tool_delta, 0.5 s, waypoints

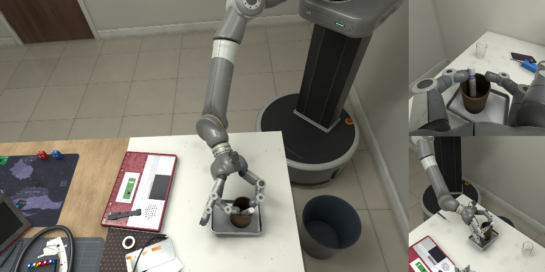R 33 811 334, 31 29 -90, -93 -9 -35, 32, tips 0 -29 158, 30 125 157, 0 26 160, -30 124 158. Camera 927, -8 80 60, 99 11 0

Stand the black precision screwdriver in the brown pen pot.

R529501476502492483499t500500500i500500500m500500500r500500499
